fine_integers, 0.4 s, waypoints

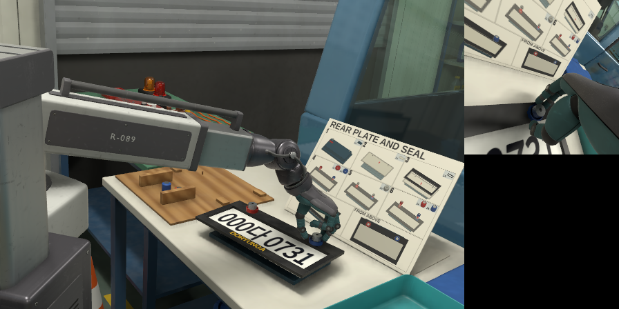R 448 -533 878, -1 1 -100, 32 -95 -1, 31, tips 15 24 122, 24 71 123, 6 71 123, -9 31 78, -18 32 70. Base. Camera -648 -539 1444, 92 19 -34, 22 -97 8
44783,-53287,87785,-30901,-5124,180,3120,1489,2442,12169,2397,7055,12291,602,7069,12279,-854,3123,7829,-1781,3184,6954,0,0,0

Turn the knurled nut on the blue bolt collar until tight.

44602,-53669,87857,-26666,-16576,3,3207,1470,2423,12170,2373,7023,12289,604,7122,12289,-843,3107,7738,-1774,3204,7013,-31,64,3
